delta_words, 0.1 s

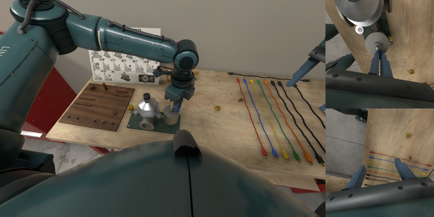R 364 216 213, 0 100 -1, -32 1 95, 75. L 59 375 298, 0 100 1, 63 -1 78, 6. Base. Head 8 53. Camera 1318, 0 80 60, 100 0 0

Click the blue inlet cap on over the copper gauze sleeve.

R right 1 away 1 tipaway 0 L down 14 tipaway 0 close 6 B500500500
